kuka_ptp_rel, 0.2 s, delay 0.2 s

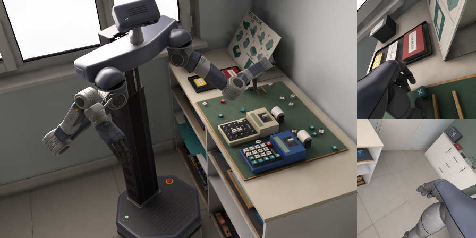R joints 104 68 -37 130 94 -108 15, 276 -364 320, 1 0 -100, 100 1 1, 96, tips 15 -12 123, 21 106 124, 4 106 125, -13 107 122, -28 104 102. L joints 25 60 85 66 -98 -77 84, 189 636 28, 0 0 -100, 98 -19 0, 18, tips 17 -23 106, 17 -70 108, 7 -43 74, -10 -40 66, -21 -39 60. Torso joints 592. Base. Camera 1314 -1035 1406, -56 55 -62, 73 68 -7

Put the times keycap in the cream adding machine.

L: PTP_REL {A1 0.03, A2 -0.20, A3 0.05, A4 -0.09, A5 0.12, A6 0.14, A7 0.11}
L: GRIP(9.0)
L: SET_thumb({thumb_x -0.2, thumb_y -1.4, thumb_z 0.0})
L: SET_index({index_x -0.2, index_y 3.9, index_z 0.0})
